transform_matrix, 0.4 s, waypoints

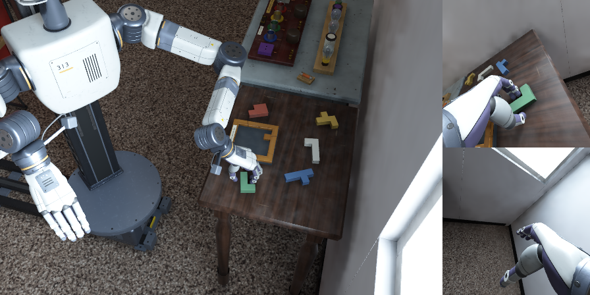R 599 -245 334, 0 0 -100, 100 0 0, 96, tips 15 -12 123, 21 106 124, 4 106 125, -13 107 122, -28 104 102. L 612 263 20, 0 0 -100, -63 -78 0, 38, tips 15 -20 124, 24 -73 125, 7 -74 125, -10 -40 66, -21 -39 60. Camera 1203 -284 1209, -49 38 -79, 61 79 0
right matrix: 0.000 1.000 0.000 0.599 1.000 0.000 0.000 -0.245 0.000 0.000 -1.000 0.334; gripper: 0.096; thumb: 0.015 -0.012 0.123; index: 0.021 0.106 0.124; middle: 0.004 0.106 0.125; ring: -0.013 0.107 0.122; little: -0.028 0.104 0.102
left matrix: 0.780 -0.625 0.002 0.612 -0.625 -0.780 -0.001 0.263 0.002 -0.001 -1.000 0.020; gripper: 0.038; thumb: 0.015 -0.020 0.124; index: 0.024 -0.073 0.125; middle: 0.007 -0.074 0.125; ring: -0.010 -0.040 0.066; little: -0.021 -0.039 0.060

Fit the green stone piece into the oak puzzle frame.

left matrix: 0.780 -0.626 0.002 0.612 -0.626 -0.780 -0.001 0.263 0.002 -0.001 -1.000 0.020; gripper: 0.018; thumb: 0.015 -0.028 0.123; index: 0.024 -0.066 0.124; middle: 0.007 -0.065 0.125; little: -0.021 -0.039 0.059
